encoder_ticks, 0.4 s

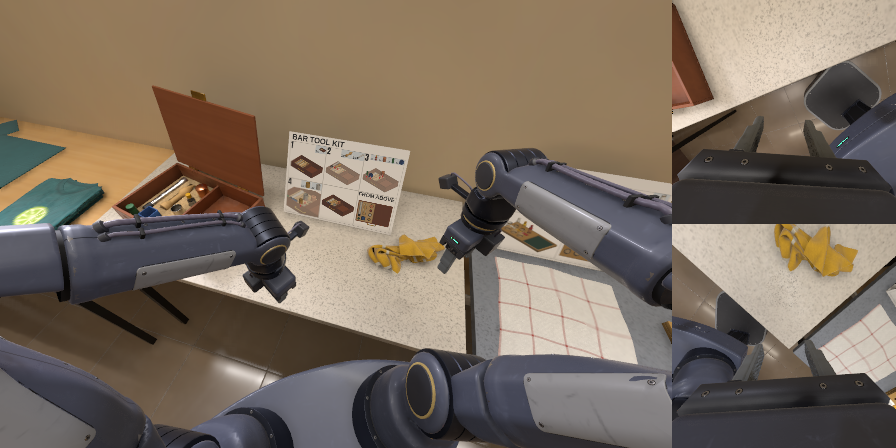R joints 15 -15 2 119 -20 72 -27, 273 -330 300, 0 0 -100, 34 -94 0, 58. L joints -21 23 23 119 -40 59 10, 341 55 229, 15 10 -98, -84 -51 -18, 57. Torso joints 576. Base. Head -14 50. Camera 46 -19 765, 62 -15 -77, -24 -97 0
2221,1882,2076,3405,1821,2865,1741,58,1809,2306,2307,3400,1597,2725,2157,57,576,0,0,2048,1890,2617

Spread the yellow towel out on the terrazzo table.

2255,2016,2029,3352,1806,2765,1735,47,1681,2522,2307,3249,1476,2711,2161,43,576,0,0,2048,1890,2617
